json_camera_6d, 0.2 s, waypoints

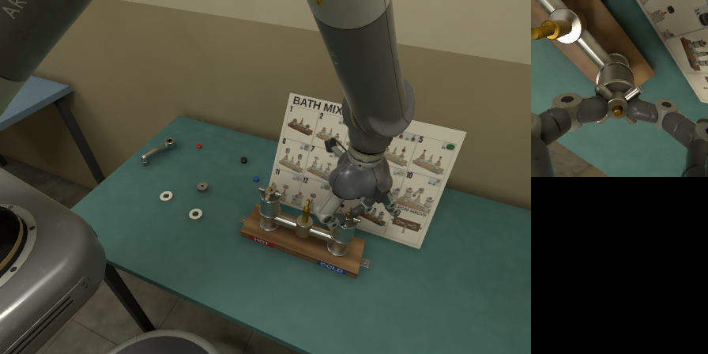R 179 87 654, 4 70 72, 91 -32 27, 18, tips 0 -24 157, 30 99 175, 0 17 160, -30 103 173. Camera 661, 1 -71 -70
{"arm": {"position": [0.179, 0.087, 0.654], "rotation": [-0.419, -0.641, 0.643, 0.907, -0.323, 0.268], "gripper": 0.018, "thumb": [0.000, -0.024, 0.157], "index": [0.030, 0.099, 0.175], "middle": [0.000, 0.017, 0.160], "ring": [-0.030, 0.103, 0.173]}}

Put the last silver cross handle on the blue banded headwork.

{"arm": {"position": [0.179, 0.087, 0.654], "rotation": [-0.419, -0.641, 0.643, 0.907, -0.324, 0.268], "gripper": 0.003, "thumb": [0.000, -0.024, 0.158], "index": [0.030, 0.099, 0.175], "middle": [0.000, 0.016, 0.160], "ring": [-0.030, 0.104, 0.173]}}
